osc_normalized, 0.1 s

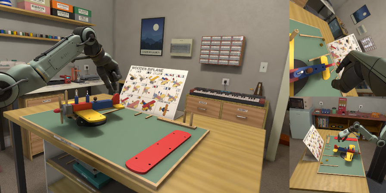R 339 -468 175, -19 -32 -93, 82 -58 4, 13, tips 19 34 149, 21 79 150, 8 52 90, -14 48 80. Base. Camera -495 -254 332, 89 -41 -22, -40 -91 5

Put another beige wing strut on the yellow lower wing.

[-0.073, -0.126, -0.014, -0.012, 0.002, -0.022, 0.78, 0.000, 0.000, 0.000, 0.000, 0.000, 0.000, 0.000, 0.000, 0.000, 0.000, 0.000, 0.000, 0.000, 0.000, 0.000]
